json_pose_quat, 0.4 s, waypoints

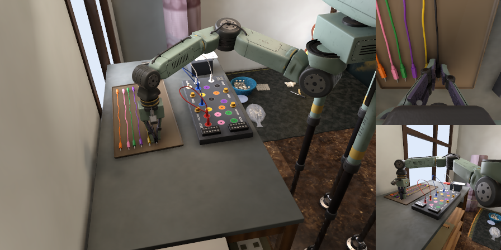R 801 -51 21, 0 1 -100, -100 -4 0, 11. Base. Camera 782 781 728, -10 -77 -63, -98 17 -5
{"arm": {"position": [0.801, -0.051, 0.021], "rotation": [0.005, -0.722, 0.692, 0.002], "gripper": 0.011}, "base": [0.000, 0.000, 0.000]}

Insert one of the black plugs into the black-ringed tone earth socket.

{"arm": {"position": [0.801, -0.051, 0.034], "rotation": [0.003, -0.724, 0.690, 0.004], "gripper": 0.009}}
